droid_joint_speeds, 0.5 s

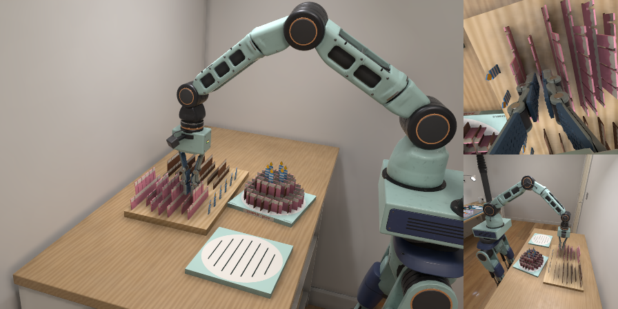R joints -8 52 -14 81 14 49 -98, 615 -6 77, 0 0 -100, 100 -4 0, 9. Torso joints 432. Base. Camera 206 1111 669, 23 -90 -37, -96 -28 6

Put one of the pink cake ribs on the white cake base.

[0.00, 0.05, 0.01, 0.00, 0.00, -0.05, 0.01, 0.93, 0.000, 0.000, 0.000, 0.000]
